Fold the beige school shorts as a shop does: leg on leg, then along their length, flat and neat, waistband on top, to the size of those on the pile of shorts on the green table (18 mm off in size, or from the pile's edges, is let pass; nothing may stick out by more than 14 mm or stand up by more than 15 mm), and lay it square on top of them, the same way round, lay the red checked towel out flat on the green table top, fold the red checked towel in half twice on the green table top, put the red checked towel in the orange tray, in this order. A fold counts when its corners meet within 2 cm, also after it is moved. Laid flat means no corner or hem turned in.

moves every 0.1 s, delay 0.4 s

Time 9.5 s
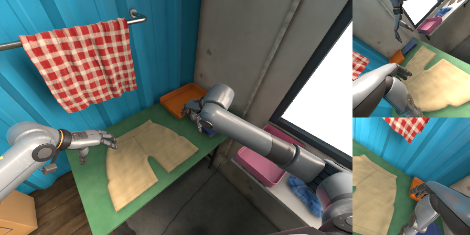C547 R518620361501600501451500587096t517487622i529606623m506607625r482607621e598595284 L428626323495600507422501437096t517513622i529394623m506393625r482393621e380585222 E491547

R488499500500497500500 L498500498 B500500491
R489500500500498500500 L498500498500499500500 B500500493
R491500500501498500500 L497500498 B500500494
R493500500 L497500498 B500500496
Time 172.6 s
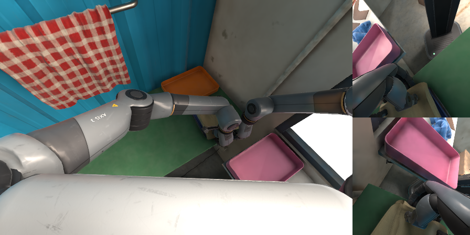C562 R577676330473583549517554418016t517531622i525563624m506566624r486563621e614554285 L550677319484583554454446570017t517468622i525437624m506434624r486437621e474584301 E502562

R500500500i500501500
Rr500499500
Lt500501501
Rt500503500i500498500m500499500 Lt500497500i500501500
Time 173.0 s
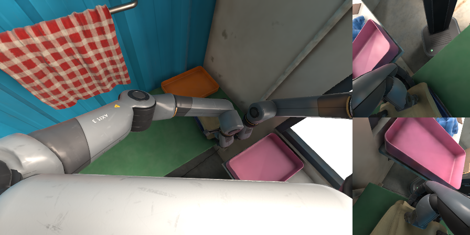C562 R577676330471579554516559421018t517530623i525563624m506565624r486560621e615554283 L550677319482579559456440567018t517470623i525437624m506435624r486440621e474584300 E502562

R500499501502500500500t501513497i499493499m500496499 L499499501501500501500t501487497i499507498m500503499
R499499501503500501500t502523492i499487496m500493498 L499499501503500501500t503476492i499513496m500507498e500501499
R499498501503500501500t503528488i499484494m500492497r500499500 L500499500504500501500t504472488i499515494m500509497e500503498
R500498501503500501500t503522490m500493497r500498500 L499499500503500501500i499513496m500507498r500502500e500503498
R500499502504500502500i499487495 L499498501503500502500t503479491m500507498e500502498
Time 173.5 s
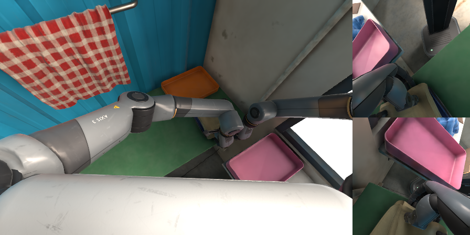C562 R577676330470579554516560421018t517529623i525563624m506565624r486559621e615554282 L550677319482579559456440566019t517471623i525436624m506435624r486440621e474584300 E502562

R500499501504500502500m500492498r500498499 L499498502503500502500i499514495r500503499e501502498
R500499501503500501500t504520491i499485494r500497499 L500499501503500501500t504478490i499515494m500508497r500503499e500503498
R500498501503500501500m500492497 L499499501504500501500t504477489i499516494m500508497r500504499e500502499
R500498502503500502500t504521491m500491497r500497500 L499498501504500501500m500508497e501500500
